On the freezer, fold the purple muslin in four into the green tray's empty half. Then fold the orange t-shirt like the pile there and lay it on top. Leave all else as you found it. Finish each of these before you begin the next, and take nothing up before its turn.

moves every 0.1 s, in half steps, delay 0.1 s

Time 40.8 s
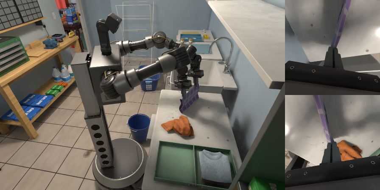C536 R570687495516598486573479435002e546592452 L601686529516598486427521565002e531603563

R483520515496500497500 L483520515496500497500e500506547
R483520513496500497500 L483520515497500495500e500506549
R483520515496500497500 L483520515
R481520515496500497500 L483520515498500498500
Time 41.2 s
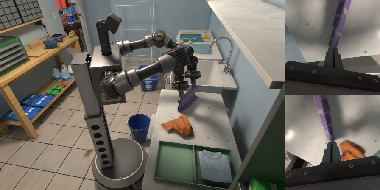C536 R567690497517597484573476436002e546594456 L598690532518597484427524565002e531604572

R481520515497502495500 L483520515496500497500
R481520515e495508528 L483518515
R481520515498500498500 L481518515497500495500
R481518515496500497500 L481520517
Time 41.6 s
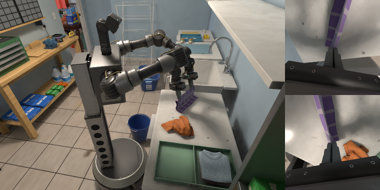C536 R564694500520596482572473436002e546597462 L594694535520596483428526564002e531605580

R481520513496500497500 L481520515496500497500
R483520515497500495500 L483520515496500497500
R483520515 L483520515497500495500
R481518515496500497500 L483518515497500495500
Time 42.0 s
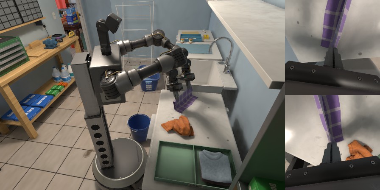C536 R560699504522595480571470437002e545599467 L590699538522596480428529563002e530607587

R481518515497500495500 L481518515497500495500
R481520515497500495500 L481520517496500497500
R481520515497500495500 L483522517497500495500
R481520515495500495500 L483520515497500495500
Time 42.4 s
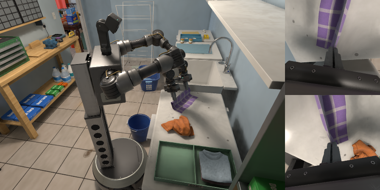C536 R556703507525594478571467437002e543602473 L587702541525594478429533563002e528609594

R481520515495500495500 L483520515497500495500
R481520515 L481518515495500495500
R481518515497500495500 L483520517495500495500
R483518515495500495500 L483518515497500495500
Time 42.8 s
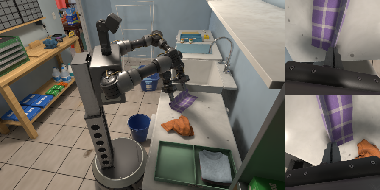C536 R553707510527593476570463438002e541606480 L583707544528593476430537562002e526612601

R481518515495500495500 L483518515497500495500
R483518513497500495500 L483516515497500495500
R483516513497500495500 L483516515497500495500
R483516513 L483516513
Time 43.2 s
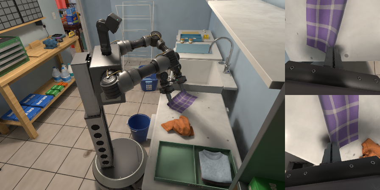C536 R549710513530591473568459439002e538610486 L580710547531591473432541561002e524615607

R483516513 L485516514
R484514511 L485514514498500500500
R486512510 L488514512
R491508506 L490508508500500500500
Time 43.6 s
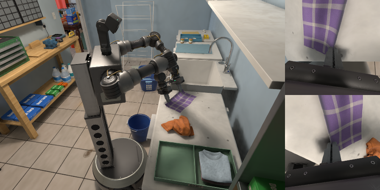C536 R546713516531591472568458440002e536613490 L577713550532591472432542560002e522617611

hold
L500500500
hold
hold
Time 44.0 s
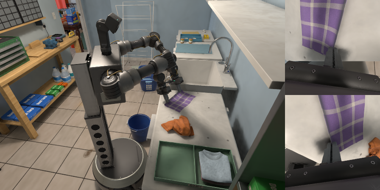C536 R545714517531591472568458440002e536614491 L576714551531591472432542560002e522618612

hold
hold
R500500500500500500510 L500500500500500500510
R500500500500500500505 L500500500500500500505
R498500500500500500507 L500500500500500500507
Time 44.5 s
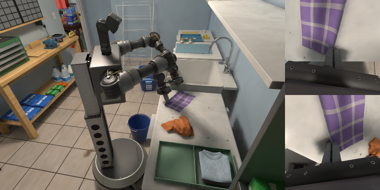C536 R545714517531591472568458440002e536614491 L576714551531591472432542560006e522618612

R498498500 L498498500
R498498502 L498498502500500500505
R500498502500500500504 L498498502
R498498502500500500508 L498498502500500498505
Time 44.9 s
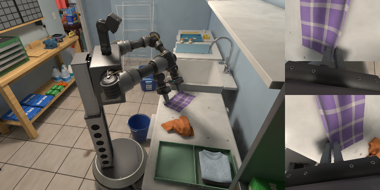C536 R545714517531591472568458440012e536614491 L576714551531591472432542560012e522618612

R498498502 L498498502
R495496503 L495498503500500500500
R495496505 L495498503
R491498506502500502504 L491498506502500502504
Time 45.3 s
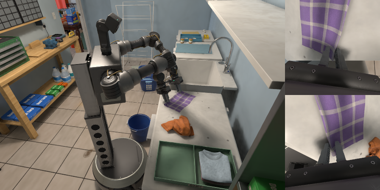C536 R544714518531591472568458440016e535614492 L575714552532591472432542560017e521618613

R488498510503500505500e498492502 L486496510503500505500e500486498
R486496512505500505500 L485496514505500505500
R488494512505500505500 L488494510505500505500
R490486508507500507507 L490486508507500507506
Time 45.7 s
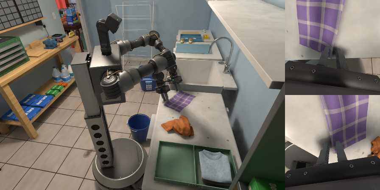C536 R542713520529592474569461439020e535613492 L573713554529592474431539561021e521615613

R493470507510500512500 L493470505510500512500
R495458503512498514503 L495458503512498514504
R498452502512496514500 L496452501512496514500
R500454500510488512500 L496452499508488514500
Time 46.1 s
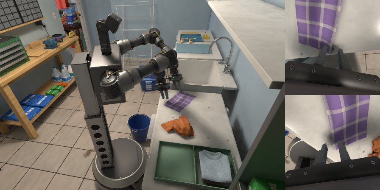C536 R541708521523595479571469437030e538608487 L571709555523595480429531563031e522610610

R504458499508478510500 L496456499504478513500
R509462495506472509503 L496462499500472512500
R516464491506468509500 L497464495500470512500
R523464484506468509500 L495464491500470512504e501470480
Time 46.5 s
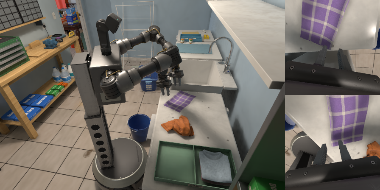C536 R542699520517598489583479448033e541602478 L570699555517598485417522552031e522604607

R528464479508468510500 L496464489500470510500e504474476
R533466473506470509500 L494464489500470510505
R537466472506470509500e511470435 L492466486500470512500
R542470471506470509504 L493470484500470512500
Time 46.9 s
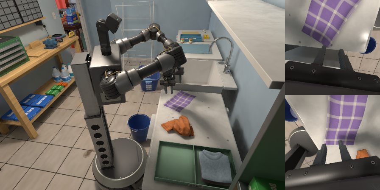C536 R548692516513599497593487466033e544596466 L569692553512599488407515533036e523599603

R549470466506468509500 L493470483500470512500
R554472461506468509505 L493472481500470512503
R557474455506468509500 L492474478502470513500
R561474452506470509500 L492476478502470511500
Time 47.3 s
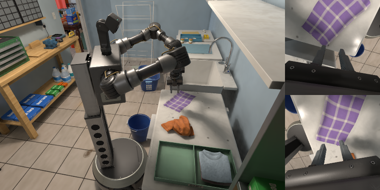C536 R556687510507600503599494484038e546592453 L568687550507599490402508516039e524596599

R566476451506468509500 L490478476500470510500
R552482460505476507500 L491482480501476508500
R528492479504486503500 L496490489499486506500
hold
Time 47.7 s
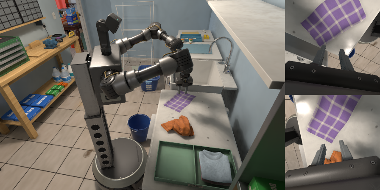C536 R568682501499600508600500504038e547590442 L566682546501600492400501496039e525595594

R500500502
hold
hold
hold
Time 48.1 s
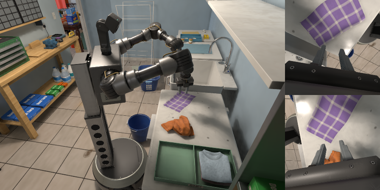C536 R569682501499600509600500506038e547590441 L566682545501600491400500494039e525595594

R512514514502488500500 L497514485498488498500
R521528528504476503500 L495530473496476497500
R528538537504468503500 L494540466496468497500
R528538535504466501500e504526547 L495538469496466499500
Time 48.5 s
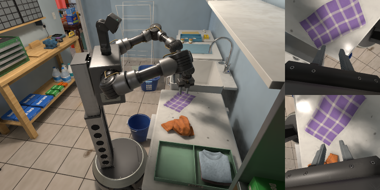C536 R571685503498599510599501514038e547593444 L566685543502599490401501486039e526597594

R525538533504466501500e502524547 L493538468494466497500
R521536528504466501500e501526543 L493536470494468497500
R520536526506468501500e501528541 L492536474496468497500
R518538524506468503500e500528536 L496536477496466497500
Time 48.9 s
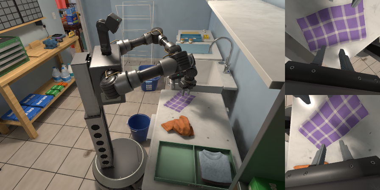C536 R576692509494599511593502536038e548598453 L565692537506599488407502464039e528604593

R517536521506468503500e500530536 L498536479494466497500
R515538519504466501500e500536536 L497538481494466497500
R511536516504466501500e501540529 L498536486494468497500
R508536514504468501500e499540528 L498536487496468497500
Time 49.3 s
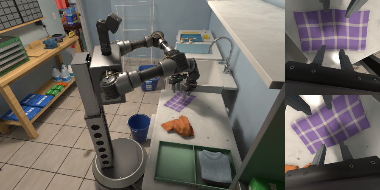C536 R580699514489599513583502556038e548604460 L564700532511599487417502444039e529611592

R505536509506468503500e500540522 L499534492496468497500e503526496
R503536505506470503500e499540520 L499536494496468497500e502526498
R502536502504478501500e497536516 L500534498496478499500
R500534502e499536508 L498536498498488500500
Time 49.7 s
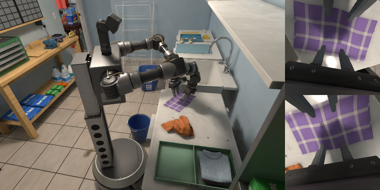C536 R581708516484598513567501575038e548612465 L564708530516598487434501425039e530616591

R498534500500496500500e499538506 L500534500
R500534498 L500534500
R500522500 L500522500
R500508500 L500508500
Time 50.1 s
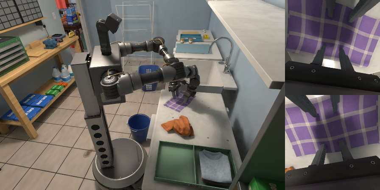C536 R581715516484598513564501577038e548620467 L564714530516598487436501423039e530622590

hold
hold
hold
R500500500
R500504502 L500502500
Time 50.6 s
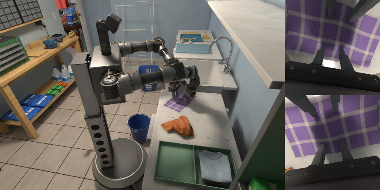C536 R581715516484598513564500577038e548620467 L564715530516598487436501423039e530623590

R498506502 L500504500
R498506502 L500506498
R498506500 L502506498
R500508500 L502506498
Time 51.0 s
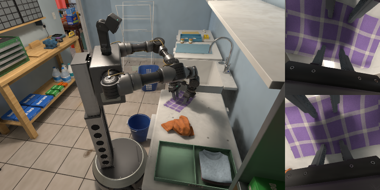C536 R581716516484598513564500577038e548621468 L564716530516598487436501423039e530623590

R500508500 L500506500
R498506502 L500506500
R498508502500500500497 L500506500500500500496
L502506500
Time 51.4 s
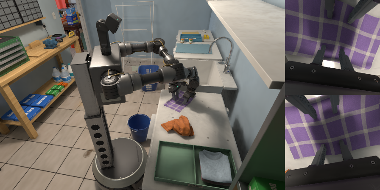C536 R581717516484598513564500577038e548622468 L564717530516598487436501423039e531624590

hold
L502506500
R500506500500500500495 L502506500500500500496
hold
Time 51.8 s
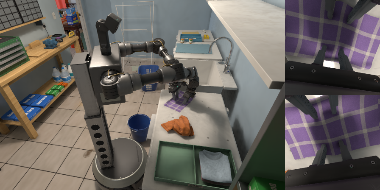C536 R580717516484598513564500577036e548622468 L564717530516598487436501423035e531624590

hold
hold
R500508500500500502496 L502508500500500500495
hold
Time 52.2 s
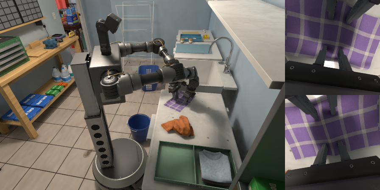C536 R580717516485598513564500577027e548622468 L564717530516598487436500423027e531624590

L502506502
hold
R500506498500500500495 L502506502500500500496
hold
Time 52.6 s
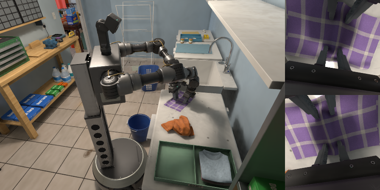C536 R580717516484598513564500577023e547622468 L564717530516598487436500423023e531624590

R500508500 L500508500
hold
R500506500500500502496 L500506502502500500495
hold
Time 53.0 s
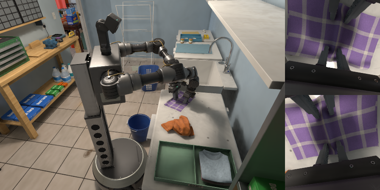C536 R580717516485598513564500577020e548622468 L564717530517598487436500423019e530624590

R500508500 L502508502
hold
R500508500500498500494 L502508502500498500496
hold
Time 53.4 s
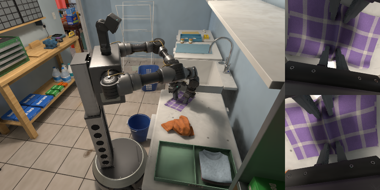C536 R580717516484598513564500577015e547622468 L564717530517598487436501423016e531624590

R500506498 L502506502
hold
R500508500500500500497 L502508502500500502495
hold
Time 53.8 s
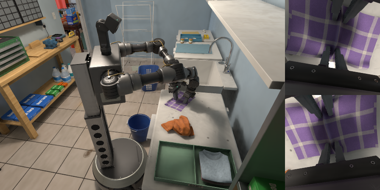C536 R580717516484598513564500577012e548622468 L564717530517598487436501423011e531624590

hold
hold
R500506500500500502496 L502506502502500500497
hold
R502508498 L502508502
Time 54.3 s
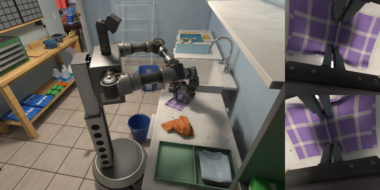C536 R580717516484598513564500577007e548622468 L564717530516598487436500423007e531624590

L500508502500500500500
R500508500498502500497 L500508502500500500497
hold
R500508498500500500503 L502508502500500500505
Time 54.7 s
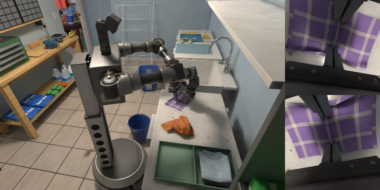C536 R580717516484598513564500577004e547622468 L564717530516598487436500423002e531624590

hold
L502506502500500500495
hold
L502508502
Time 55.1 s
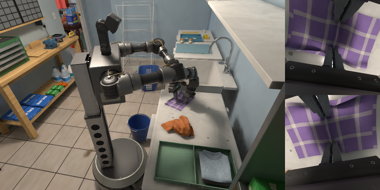C536 R580717516484598513564500577005e548622467 L564717530517598487436500423004e530625590

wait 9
L500506502
hold
L502508502
hold
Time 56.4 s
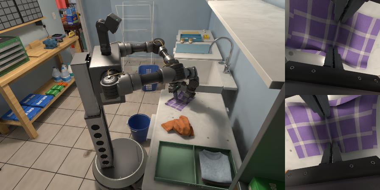C536 R580717516484598513564500577005e548622467 L564717530517598486436500423002e530625590

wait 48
R502502500
hold
R502502500500500500500
hold
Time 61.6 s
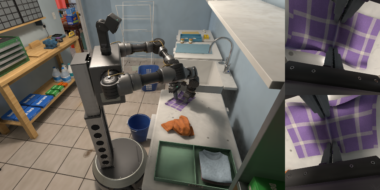C536 R580717516484598513564500577005e548622468 L564717530517598487436500423002e530625590

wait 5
R502502500500500500505
hold
hold
hold
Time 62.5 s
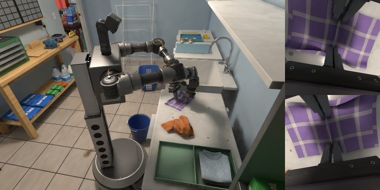C536 R580717516484598514564500577009e548622467 L564717530517598486436500423002e530625590

R500502500500500500495
R500502500500500500495
R500500500500500500495
hold
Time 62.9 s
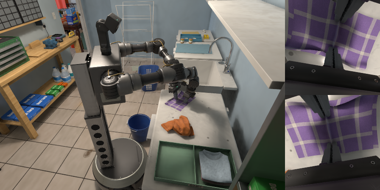C536 R580717516484598514564500577003e548622467 L564717530517598486436500423002e530625590

R502502500
hold
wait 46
R502494500 L500496502
R502484498498500502500 L500484502
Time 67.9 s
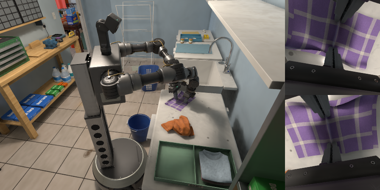C536 R580717516484598514564500577003e548622467 L564717530517598487436500423002e530625590

R502476498 L500474500
R500472500 L498468500502500502500
R500470500 L496468499
R500470498 L498470500
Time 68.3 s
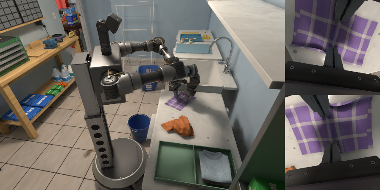C536 R581712516484598513564501577003e548619468 L564712530516598487436500423002e530622591

R500472498 L500472502
R502470500 L500470502
R502470500 L498470502
R500472500 L498472500
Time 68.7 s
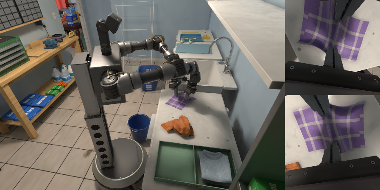C536 R581706516484598513564501577003e548615467 L564706530516598487436500423002e530618591

R500480498 L498482500
L498492500
hold
R502502500
